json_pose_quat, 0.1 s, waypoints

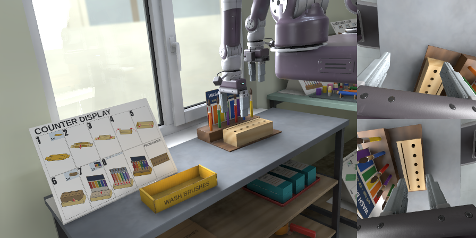R 450 -139 265, 0 1 -100, -100 4 0, 36. L 393 73 185, -1 1 -100, 100 -5 -1, 94. Base. Camera -355 874 502, 78 -56 -29, -61 -79 -11
{"right": {"position": [0.450, -0.139, 0.265], "rotation": [0.001, -0.692, 0.722, 0.003], "gripper": 0.036}, "left": {"position": [0.393, 0.073, 0.185], "rotation": [0.005, -0.723, -0.691, 0.001], "gripper": 0.094}, "base": [0.000, 0.000, 0.000]}

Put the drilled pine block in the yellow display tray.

{"right": {"position": [0.542, -0.160, 0.264], "rotation": [0.005, -0.676, 0.737, -0.002]}, "left": {"position": [0.433, 0.035, 0.175], "rotation": [0.001, -0.707, -0.707, 0.002]}}
